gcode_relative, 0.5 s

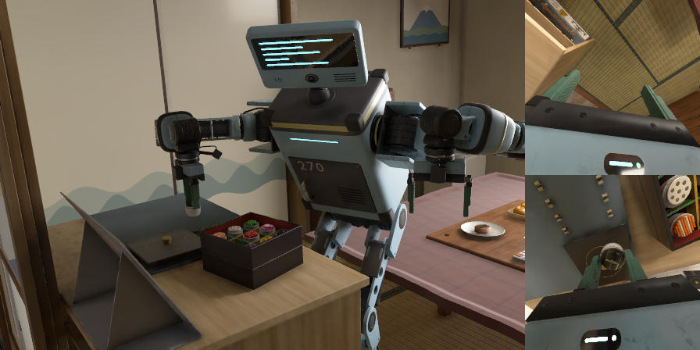R 512 -208 158, -1 -1 -100, 42 91 -1, 43. L 355 445 188, 0 0 -100, -25 97 0, 110. Base. Camera 1525 824 613, -77 -59 -26, -59 80 -6

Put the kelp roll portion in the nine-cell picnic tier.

T1 G91 G1 X34.3 Y116.3 Z4.0 A0.4 B-0.1 C10.8 S38.7
